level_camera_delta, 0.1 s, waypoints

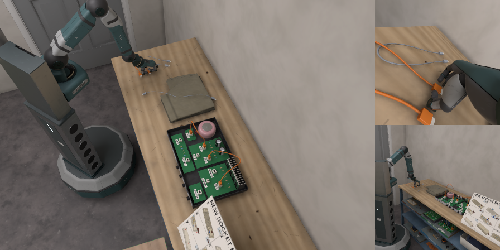R -235 1414 1328, -1 100 2, 92 0 40, 16, tips 17 25 106, 17 68 107, 7 43 74. Base. Camera 1410, 0 83 55, 100 0 0

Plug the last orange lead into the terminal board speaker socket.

R500500500500500500501t500500500i500500500m499500500 B500500500
